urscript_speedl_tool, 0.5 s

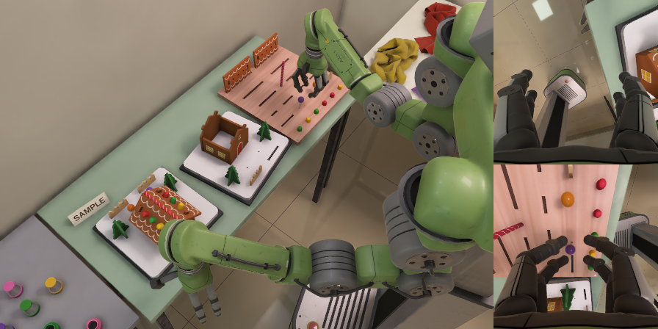R 210 1015 1001, 0 100 -2, 79 -1 -61, 24, tips 18 -20 146, 18 20 146, -18 20 146, -18 -20 147. L -112 964 315, 0 100 0, -43 0 90, 126, tips 18 74 147, 18 -74 147, -18 -74 147, -18 74 147. Base. Camera 1100, 0 83 56, 100 0 0

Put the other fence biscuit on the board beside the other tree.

speedl(in_tool([0.230, -0.005, 0.038, 0.01, 0.00, 0.05]), a=5) # right
rq_move(207) # right
set_thumb([0.000, 0.000, 0.000]) # right
set_index([0.000, 0.000, 0.000]) # right
set_middle([0.000, 0.000, 0.000]) # right
set_ring([0.000, 0.000, 0.000]) # right
speedl(in_tool([-0.001, 0.001, -0.001, 0.00, 0.00, 0.00]), a=5) # left
rq_move(0) # left
set_thumb([0.000, 0.000, 0.000]) # left
set_index([0.000, 0.000, 0.000]) # left
set_middle([0.000, 0.000, 0.000]) # left
set_ring([0.000, 0.000, 0.000]) # left
set_base([0.000, 0.000, 0.000])
